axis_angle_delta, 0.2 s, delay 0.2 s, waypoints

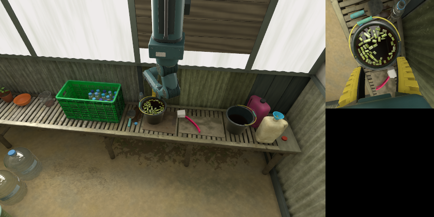R 325 137 351, 0 0 -100, 100 2 0, 78. Base. Camera -970 -83 1520, 69 8 -72, 11 -99 0

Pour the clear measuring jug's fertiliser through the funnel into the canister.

rotation: -0.10 -0.56 -0.82 0.7; gripper: 7.7
base: -0.1 12.5 -0.1
